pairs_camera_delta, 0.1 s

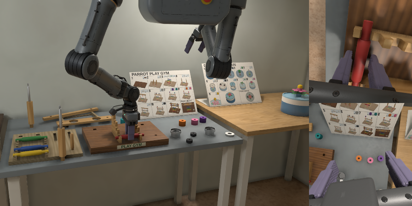R 217 -291 1691, -33 71 62, 79 -15 60, 94. L -118 155 1467, -3 96 28, -36 -27 89, 33. Base. Camera 615, 3 -96 -28

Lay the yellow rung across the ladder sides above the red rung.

R: position x=+0 y=+0 z=+0 | L: position x=-1 y=-21 z=-2 rotation rx=+0.0 ry=+0.1 rz=+0.0 | base forward=+0 left=+0 turn_left=+0.0
